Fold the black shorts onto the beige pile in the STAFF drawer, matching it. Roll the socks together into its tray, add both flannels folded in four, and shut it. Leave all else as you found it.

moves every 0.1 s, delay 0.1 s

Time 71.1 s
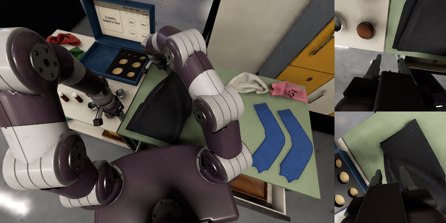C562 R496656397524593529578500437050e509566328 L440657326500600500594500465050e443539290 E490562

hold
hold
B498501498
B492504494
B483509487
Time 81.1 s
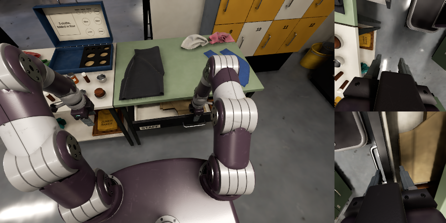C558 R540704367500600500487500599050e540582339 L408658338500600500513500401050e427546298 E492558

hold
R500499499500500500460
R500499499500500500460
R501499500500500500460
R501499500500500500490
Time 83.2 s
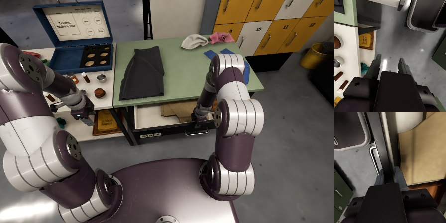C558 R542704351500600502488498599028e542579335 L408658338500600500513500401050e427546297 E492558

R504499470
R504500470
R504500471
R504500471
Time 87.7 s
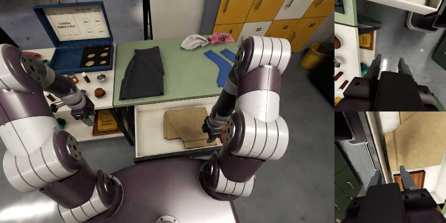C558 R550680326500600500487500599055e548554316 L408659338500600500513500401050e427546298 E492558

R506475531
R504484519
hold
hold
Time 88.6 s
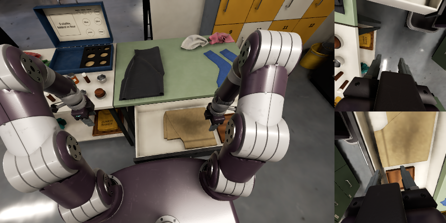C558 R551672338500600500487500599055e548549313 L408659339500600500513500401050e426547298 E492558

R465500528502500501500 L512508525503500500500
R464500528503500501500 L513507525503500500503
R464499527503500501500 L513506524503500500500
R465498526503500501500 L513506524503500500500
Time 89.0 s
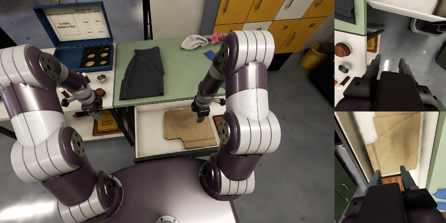C558 R536672350500600504487496599055e539551317 L414663350500600503513503401053e429551304 E492558

R465498528503500501500 L513507524504500501500
R464499528503500501500 L513507524
R465500528503500501500 L513507524503500500500
R465499528504500501500 L513506524503501500500
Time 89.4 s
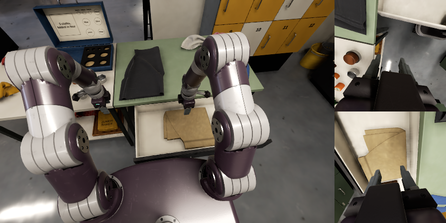C558 R520672363500600507487493599055e530555321 L420667361498600507513507401053e432555311 E492558

R465499527504500501500 L513506524503501500500
R465498527503500502500 L513507524504500500503
R465499528503500502500 L513507524
R466500528503500501500 L513507524503500500500
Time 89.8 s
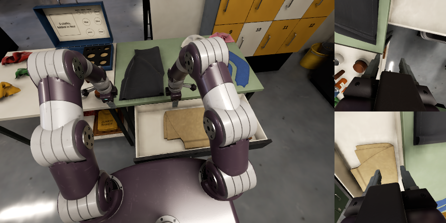C558 R505672375499599512487488599055e521561325 L426670372498599511513512401056e435561316 E492558

R471504524 L513508522
R476508521 L512509519
R479510520 L512510518
R480510520 L512510518
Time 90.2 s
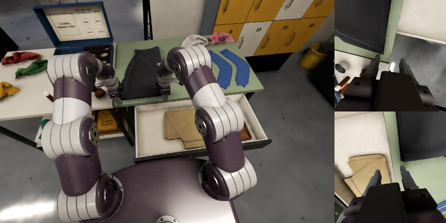C558 R493675386499599513487487598055e515569330 L431674381498599513513513402056e438568322 E492558

R481510520 L512510518
R480510519 L512510518
R480511519 L511509518
R482510518 L511509516
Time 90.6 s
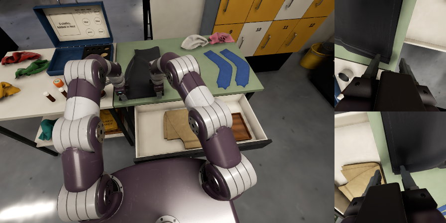C558 R484680395499599513487487598055e510581335 L436679390498599513513513402056e441576327 E492558

R489506511 L507505510
hold
hold
hold
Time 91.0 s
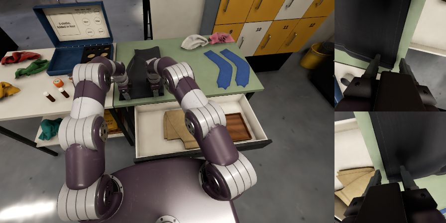C558 R480682399498599513487487598055e507590337 L439682393498599513513514402056e443582329 E492558

R500502500 L500502500
R500505501 L500506501
R500506501 L500507501
R500506500 L500506501
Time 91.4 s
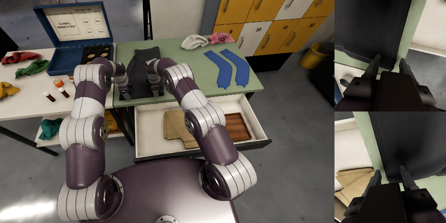C558 R480684399498599513487487598055e507591338 L439683394498599514513514402056e442583330 E492558

R500505500 L500505501
R501506500 L500505501
R501506500 L500506500
R500506501 L500506501
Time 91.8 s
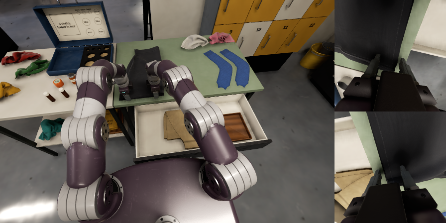C558 R480687400498599513487487598055e507594338 L439687395498599514513514402056e442586331 E492558

R500506501 L500505501
R501506500 L501505500
L501504500
hold
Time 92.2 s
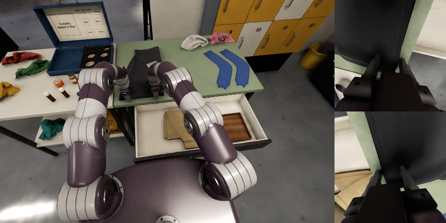C558 R480688401498599513487487598055e507596339 L439689395498599514513514402056e442589333 E492558

R501505499501500500500
L500499500
hold
hold
hold
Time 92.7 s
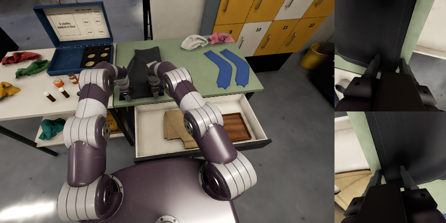C558 R480688401498599513487487598055e507596339 L438689396498599514513514402056e442589333 E492558

L500499500
hold
hold
L501499500
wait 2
L500500500
L500501500
hold
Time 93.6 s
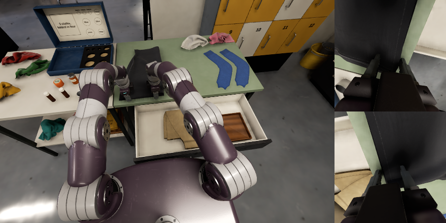C558 R480688401498599513487487598055e507596339 L438689396498599514513514402056e442589333 E492558

hold
R501504500504500500500
R501502500506500501500
R501503499505500501500
hold
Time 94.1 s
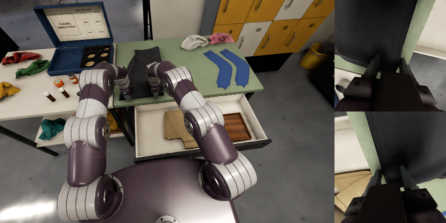C558 R480688401497599517487483598055e507594339 L438689396498599514513514402056e442590333 E492558

hold
R501504500501500500495 L500501499501500500494
R501504500502500500490 L500501499502500500489
hold
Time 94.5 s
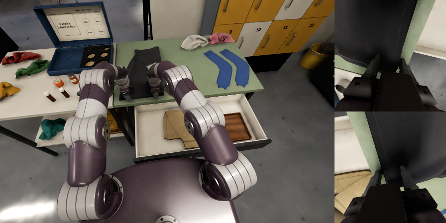C558 R480688401497598518487481597055e506593338 L438690396498599514513514402049e442589333 E492558

R500504500502500500494 L500501500502500500495
R500504500503500500500 L500501500502500501500
R500504500503500500495 L500501500502500501494
L500501500502500500500
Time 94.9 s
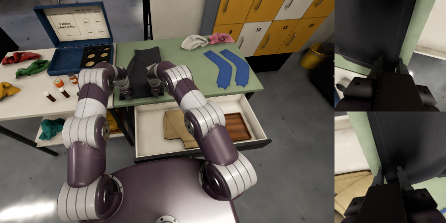C558 R480688401497598521487479597040e506592338 L438689396498599516513517402040e442588333 E492558

R500504503502500500494 L500501501502500500495
R500504503503500501500
R501504502503500501494 L500501501502500500495
hold
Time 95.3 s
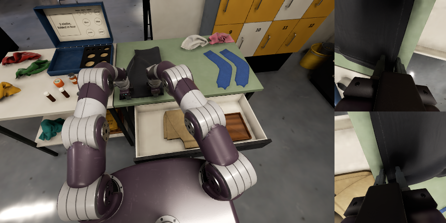C558 R479688401497597522487478597030e506592338 L438690396497598519513519403030e442588333 E492558

R501504501503500500494 L500501500502500500494
hold
R501504500502500500500 L500501500502500500500
hold
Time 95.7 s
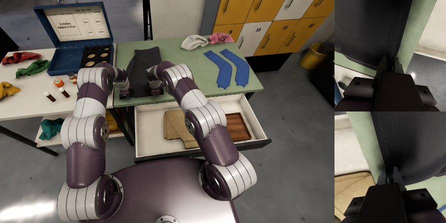C558 R480688401497597525487475596020e506591338 L438690396497598521513521403020e442587332 E492558

L500501500
hold
R501504501501500500490 L500501500500500500490
R501504501501500500490 L500501500500500500490
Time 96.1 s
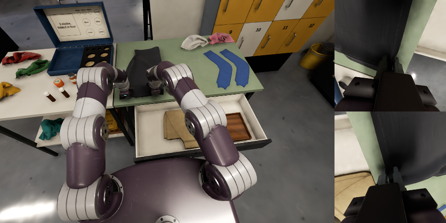C558 R480688401496597525487474596020e506590337 L438690396497597522513522403019e442586332 E492558

R501504501500500500490 L500501500500500500495
R501503501500500500495 L501500500500500500495
R501503501501501500495
R501504499 L500503499
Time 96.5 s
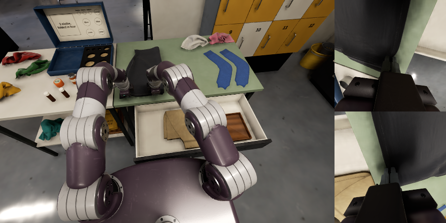C558 R480688402496597526487474596005e506591338 L438689397497597523513523404006e442586332 E492558

hold
hold
R501505499499500499490
hold
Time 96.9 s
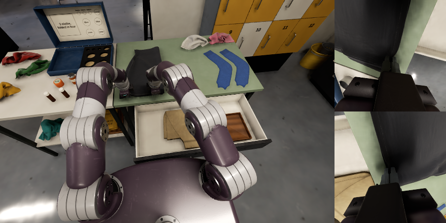C558 R479688402496596527488473596005e506590337 L438689397497597523513523404006e442586332 E492558

hold
hold
R502506497
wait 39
R502500498 L500497500
R501494498 L500490500
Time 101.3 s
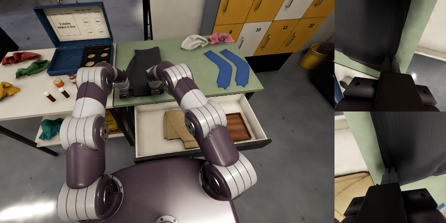C558 R479688402497596527488473596003e506590337 L438689396497597523513523404006e442586332 E492558

R501488500 L500487500
R501484500 L501484500
R501484500 L501482500
R500484500 L500484500500500501490
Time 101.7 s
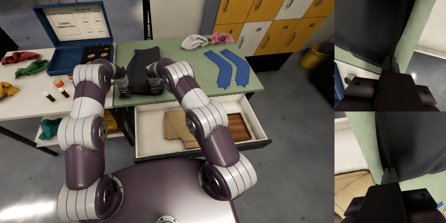C558 R480683401497597526488474596003e507587336 L438683396498597523513523403005e443582329 E492558

R500485501 L500485501
R500485501 L500485501
R501485501 L500485500
R501486501 L500485500
